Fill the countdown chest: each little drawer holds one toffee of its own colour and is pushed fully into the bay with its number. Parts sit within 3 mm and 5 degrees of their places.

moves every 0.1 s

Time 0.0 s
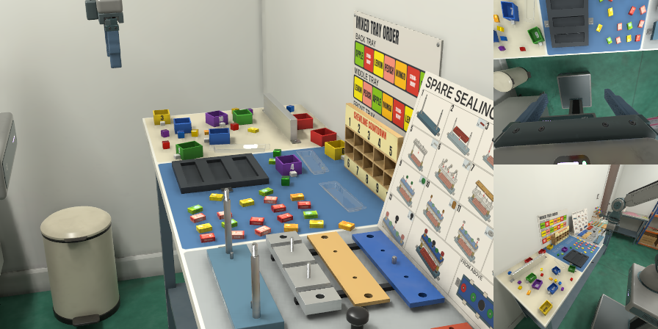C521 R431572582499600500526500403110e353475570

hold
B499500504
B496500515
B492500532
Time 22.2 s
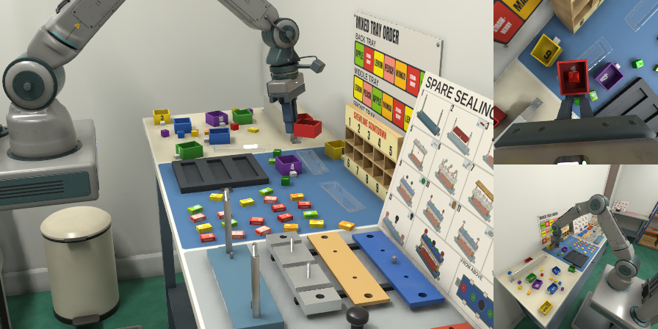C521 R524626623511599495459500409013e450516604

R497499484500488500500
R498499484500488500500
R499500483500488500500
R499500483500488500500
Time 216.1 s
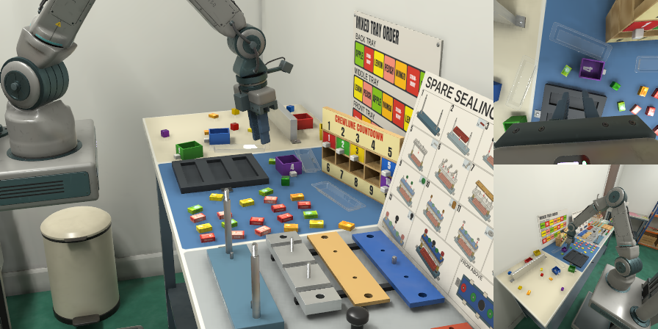C521 R506625606512599506551499414025e437508582

R454500549499498503500
R455500549499498503500
R455501550499499503500
R455501550499499503503e486491526
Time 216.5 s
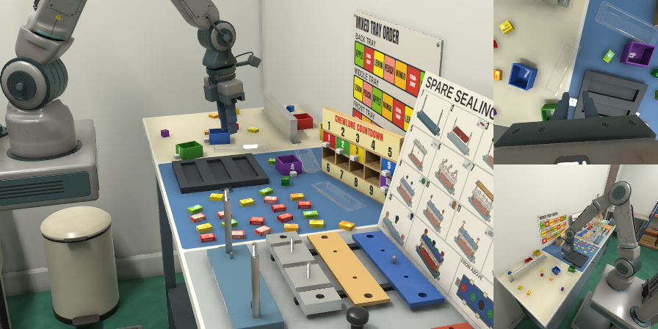C521 R484626628508600504552500415026e430502594

R455500549499499503500e487493524
R455500549499499502500e488494524
R455500549499499502500
R454501549499498503500
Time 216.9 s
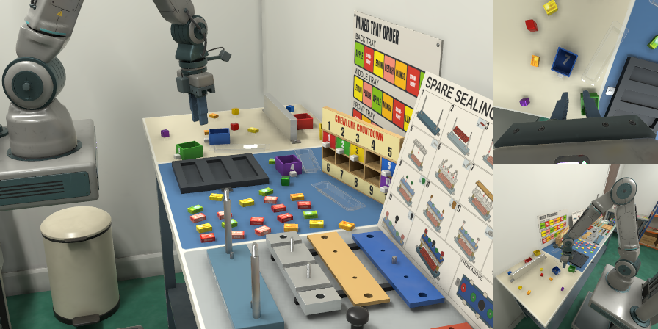C521 R465626648505600502554499416028e425499605

R455503549499498503500
R456505548499499503500
R460507543499499503500
R466509536
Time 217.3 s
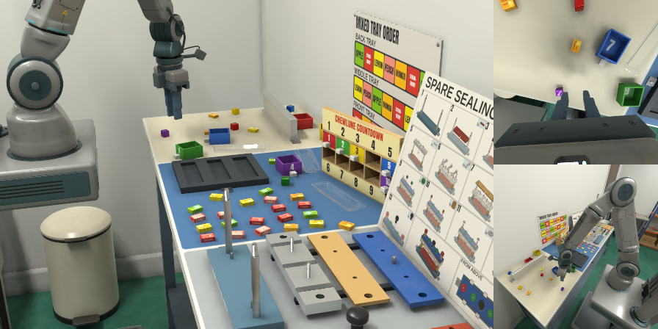C521 R447628666501600500555499417028e422499616

R475509527500499502500
R483508519
R492505509500500501500
hold
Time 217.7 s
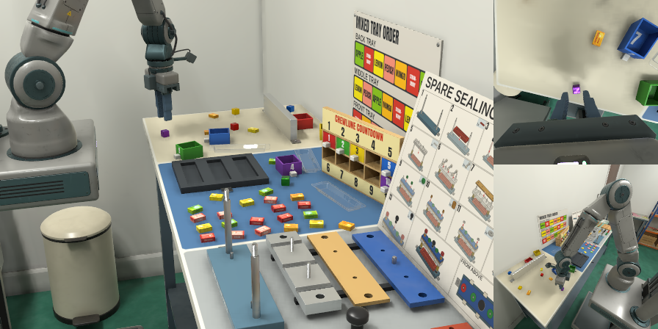C521 R441631673500600500556500417028e423501623

hold
hold
hold
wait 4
R498512499
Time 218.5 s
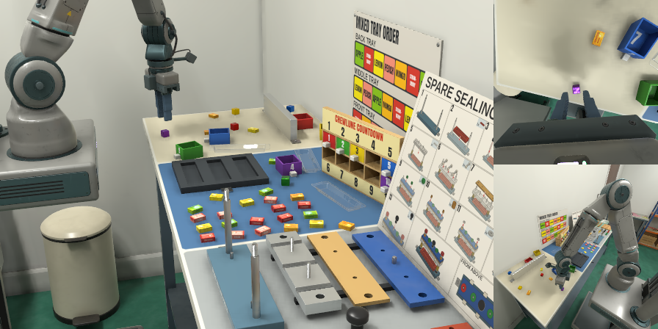C521 R441631672500600500556500417028e423502623

R497524497
R498527498
R500520499500501500500
R500511500
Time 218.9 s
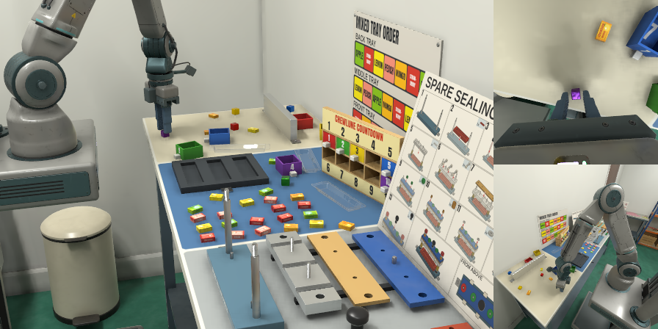C521 R441640672500600500555500417028e428506629

hold
hold
hold
R500500500500500500485
hold
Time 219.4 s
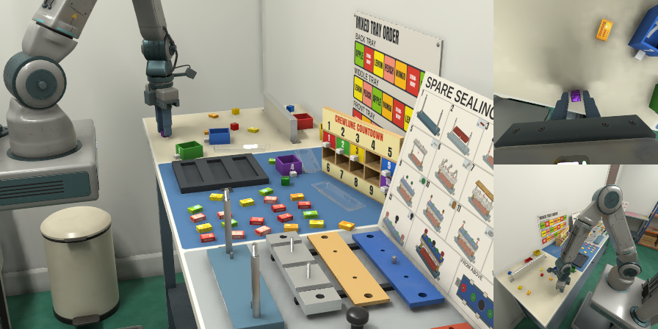C521 R441641672500600500555500416028e428506630

hold
hold
hold
R500499500500500500495
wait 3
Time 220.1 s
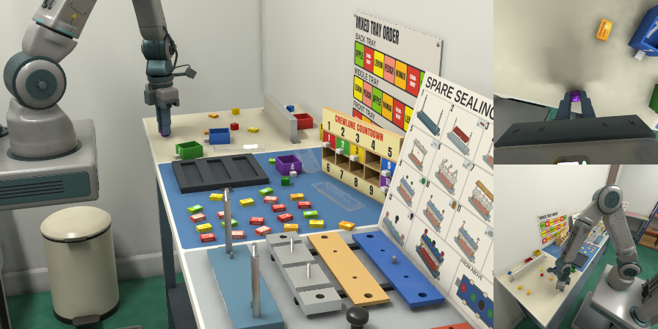C521 R441641672500600500555500416017e428506630

R500487499
R502473497
R512465489500501500500
R524466479500502500500
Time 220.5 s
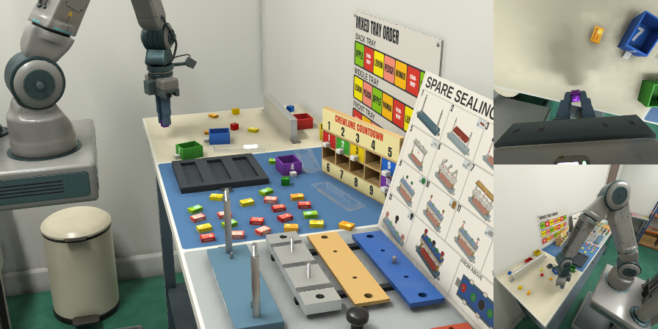C521 R442632670500600500554500416017e424502623

R537473468500504500500
R544482460500505500500
R549491455500506500500e509501472
R551497454499506500500
